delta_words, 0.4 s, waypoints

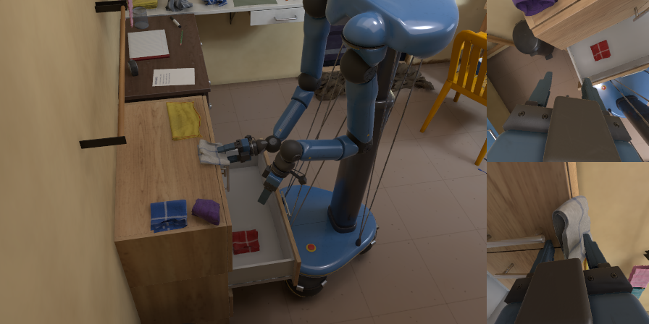R -82 1341 1384, -97 14 -17, -14 -99 -2, 59. L 91 1245 1079, -34 94 -6, 39 20 90, 60. Base. Camera 2124, 1 71 71, 100 -1 0

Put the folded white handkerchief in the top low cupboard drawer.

R right 3 up 14 away 1 tipaway 0 close 45 L right 0 B500500500
